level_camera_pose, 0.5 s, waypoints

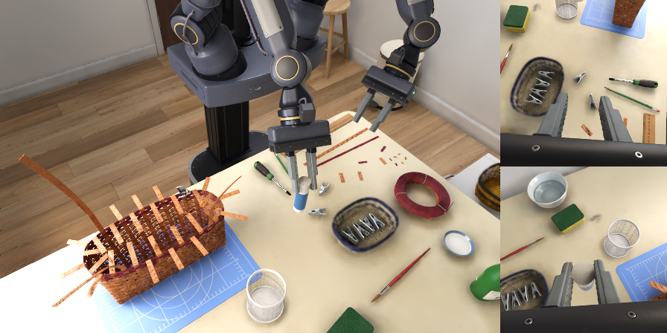R 108 559 449, 14 78 -62, -97 -1 -22, 24. L 277 579 657, -48 74 -47, -70 0 71, 37. Camera 818, 0 75 66, 100 0 0
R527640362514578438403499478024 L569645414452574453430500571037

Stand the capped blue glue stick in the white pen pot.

R522647352486576437402499521000 L569645414452574453430500571036
